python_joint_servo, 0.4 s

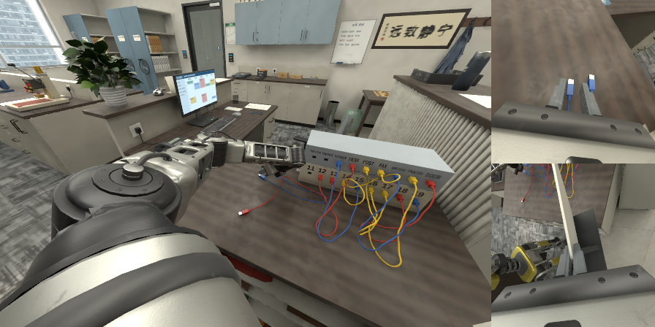R joints 131 65 -121 81 -41 88 -35, 453 -324 328, 4 58 -82, 77 -54 -35, 4. L joints 63 51 -79 72 36 -94 116, 496 505 51, -1 71 -71, 100 2 1, 28. Torso joints 461. Base. Head 55 35. Camera 91 72 502, 47 67 -57, 82 -57 0
right.servo_j([2.284, 1.138, -2.120, 1.412, -0.722, 1.536, -0.613])
right.gripper.move(0.004)
left.servo_j([1.103, 0.889, -1.381, 1.258, 0.629, -1.646, 2.032])
left.gripper.move(0.028)
torso.move(0.461)
base.move(0.000, 0.000, 0.000)
head.move(0.961, 0.612)

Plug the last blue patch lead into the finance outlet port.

right.servo_j([2.283, 1.136, -2.119, 1.406, -0.715, 1.543, -0.612])
right.gripper.move(0.000)
left.servo_j([1.093, 0.872, -1.381, 1.231, 0.625, -1.642, 2.044])
